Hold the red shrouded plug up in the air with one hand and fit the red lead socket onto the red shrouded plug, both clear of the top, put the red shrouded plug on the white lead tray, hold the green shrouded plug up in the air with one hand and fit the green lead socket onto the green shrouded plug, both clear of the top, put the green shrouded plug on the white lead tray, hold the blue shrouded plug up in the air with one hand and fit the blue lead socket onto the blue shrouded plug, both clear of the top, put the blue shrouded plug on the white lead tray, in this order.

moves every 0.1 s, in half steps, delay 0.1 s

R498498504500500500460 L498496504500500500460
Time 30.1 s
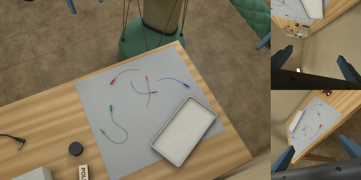C565 R453678418532557424410542493110e357733505 L602659346429541443560493420110e668744435

R501502498502502501460 L494500504498502495460
R507506490505504502460 L488506508494502489460
R513516475512508503460 L472518513489506475460
R523528460517512506460 L456530519485512460460
R529540445524516509460 L441540524482518448460
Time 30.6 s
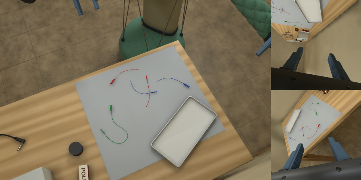C565 R455681414528562427409541499052e358732501 L598662348432547443556481419053e669743436

R536548435529520509478 L430550527480524438474
R539552430530524512500e540452408 L427554530482528434500
R538552432530524512500e513410423 L426552532483532435500
R539550430529524513500e506378424 L423552533486536434500
R535550433529524513500e514374427 L426550532490538436500e539368472
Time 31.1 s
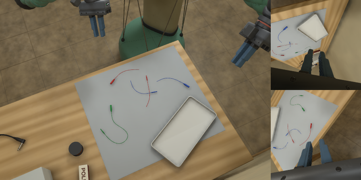C565 R465695395508581442408529527019e366719479 L579677354453570447513446417016e680726436

R532542440525522512500e522386433 L434546529493534444500e528368467
R523530455518518508500e523414449 L451534521497528459500e521380474
R519524467513512506500e523438460 L461524517501522470500e517382482
R518520471511510505500e528444462 L466518517502520472500e514362484
R515518472510510507500e530454463 L468520516501520474500e511340494
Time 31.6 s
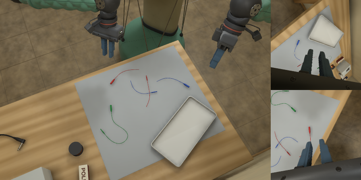C565 R472705381492591458412514546019e370693464 L565688360472584453468446422016e687694429

R513516475510510507500e534474465 L469520514500522476500
R513514482509508504500e531484470 L469520514504520477500e488326492
R511512481507508503500e528478473 L469516514504520477500e474338486
R509514480506508505500e527470475 L467518514503520479500e458366476
R510512483506508505500e527470475 L467520515504520477500e448374470
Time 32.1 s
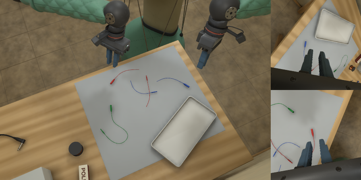C565 R476710374485593468416505554019e377683456 L557694363484590459443458430016e686652427

R510508487505506502500e525476479 L461526517506526472500
R507506490504504502500e518482484 L453530520509530467500
R502504492502502501500e514490489 L451530520509532467500
R502502496502502501500e514494489 L446534522512536464500
R502496501e507500494 L449534521515534467500
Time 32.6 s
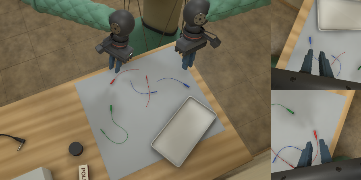C565 R477713370481594473419500558019e381677452 L546702367501594466418482446016e665617417

L461528517512526475500
L477514512507518485500
L491506509505508494500
L498498505503502499500
hold
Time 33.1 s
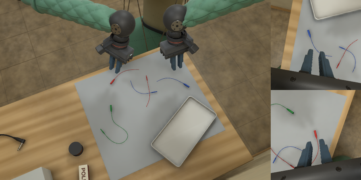C565 R477713370480594473419500558019e382676451 L539708370512595473408500461016e645603408

hold
hold
hold
R501496503 L500494504
R500494504
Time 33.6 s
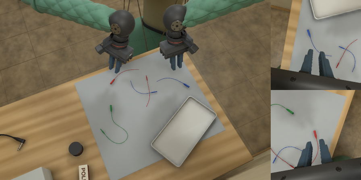C565 R477713370481594473419500558019e382676451 L539708370512595473408500461016e645603408

R500494504
L500496504
hold
hold
R496510498
R494524495500498500500
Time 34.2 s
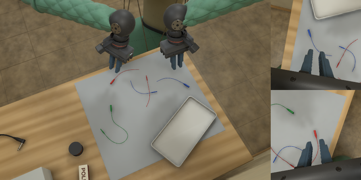C565 R477713371481594473419500558019e382676451 L539708371512595473408500461016e645602408

R492538490499496502500
R491546487
R491548487498498499500
R490542489498498499500
R491534491
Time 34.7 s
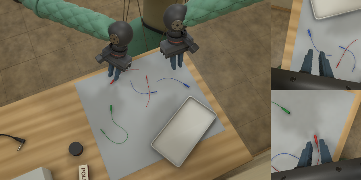C565 R475725367481594472417500556019e381681452 L539708371512595473408500461016e645602408

R495524496500498500500
R498514499
R497506501
hold
R497506501500500500481
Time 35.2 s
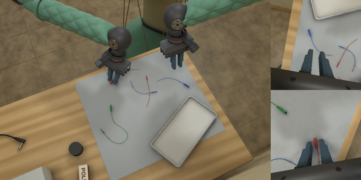C565 R474729366481594472417500555019e381684452 L539708371512595473408500461016e645602408

hold
hold
hold
R499506502
hold
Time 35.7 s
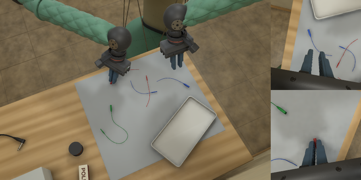C565 R474729366481594472417500555006e381684452 L539708371512595473408500461016e645602408

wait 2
R499496502 L490498502500502500500
R499486502 L477502503500506500500
R499462497500500496500 L456506504500510500500
R501438489497498492500 L438506507498514499500
R501422478493494486500 L423510509498518499500
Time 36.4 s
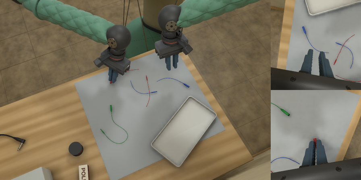C565 R474724365483594472417501555005e381683453 L533709371510596472406500465016e640601406

R504414467492492479500 L413514508500522500500e411494455
R505418460491490476500 L418514506500520500500e425514452
R507430461491490476500 L430512503499518502500e449538448
R507446470493492481500 L450506504499512502500e466534458
R505466485494496489500 L472504505499508502500
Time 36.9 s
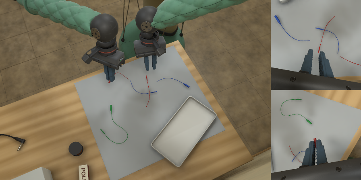C565 R475705355503593464415521548005e379680453 L512713372506595470402501482016e621600396

R502482495 L487500505
hold
hold
hold
L499498502
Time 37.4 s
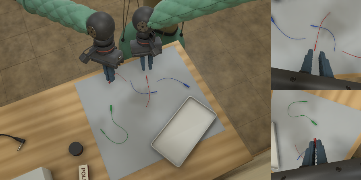C565 R476702354506593463415524547005e379680454 L510714372505595470401500484016e619601394

R498498504
hold
L498496504
hold
hold
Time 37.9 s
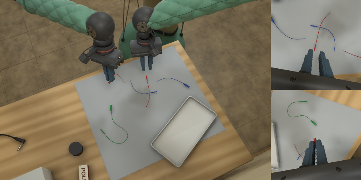C565 R476702354506593463415524547005e379680454 L510714372505595470401500484016e619601394

hold
L501508498
L502522495
L502536492
L501542489500502500500
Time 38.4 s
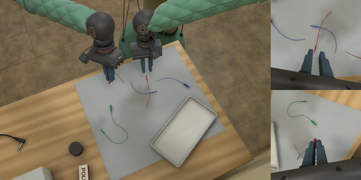C565 R476702354506593463415524547005e379680454 L510717371505595470401500484016e618603393

L503544488
L503538488
R500496504 L502530492
L500520496
L500510500
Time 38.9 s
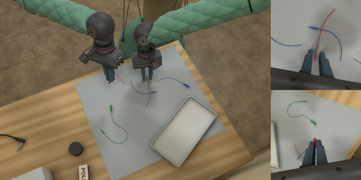C565 R476702354506593463415524547005e379680454 L511728368505595470401500485016e615607389

L499504502
hold
L501500503500500500484
hold
hold
hold
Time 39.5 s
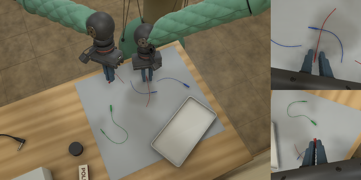C565 R476702354506593463415524547005e379680454 L511729368505595470401500485005e614608388

hold
hold
R500496504499496497500 L498492504e497510492
R504494506501492494500 L499480502e502506496
R507492510501488487500 L497464501498500504500
R509492513501482483500 L495452498496498509500
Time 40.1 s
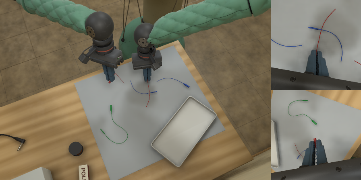C565 R476702354509593463414526544005e378681454 L511728367505595470401500485003e616608388

R510492516500478476500 L491446491493496516500
R513488515501476474500 L486448483489496524500
R513490515499474473500 L483456479488496532500
R515490516499472473500 L481460474487494538500
R515490516498474471500 L481462474486494540500e562552504
